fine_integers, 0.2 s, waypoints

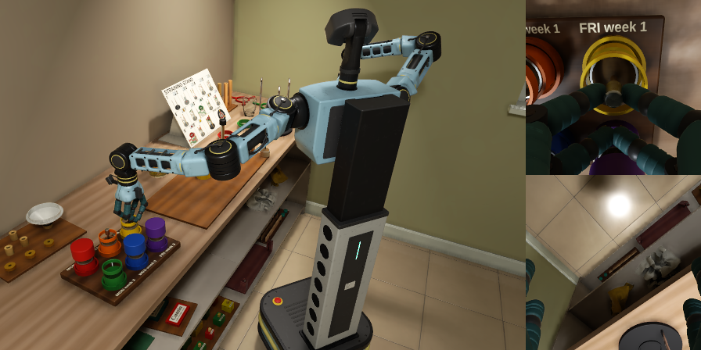R 394 -263 284, 0 0 -100, 0 100 0, 112, tips 19 -66 131, 19 66 131, -19 66 131, -19 -66 131. L 129 715 107, 0 0 -100, 57 -82 0, 8, tips 19 12 130, 19 -12 130, -19 -5 128, -19 6 128. Base. Camera -990 841 927, 76 -40 -51, -43 -90 6
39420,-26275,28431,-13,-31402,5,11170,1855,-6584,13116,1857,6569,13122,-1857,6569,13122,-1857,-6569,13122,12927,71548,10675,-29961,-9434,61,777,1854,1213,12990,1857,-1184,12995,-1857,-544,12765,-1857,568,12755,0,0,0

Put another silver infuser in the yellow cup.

39403,-26300,28433,-10,-31402,-8,11170,1855,-6583,13117,1857,6567,13123,-1857,6567,13123,-1857,-6567,13123,12910,71555,10307,-29945,-9432,13,0,1854,-51,12472,1857,811,11996,-1857,737,12070,-1857,-713,12060,0,8,-2
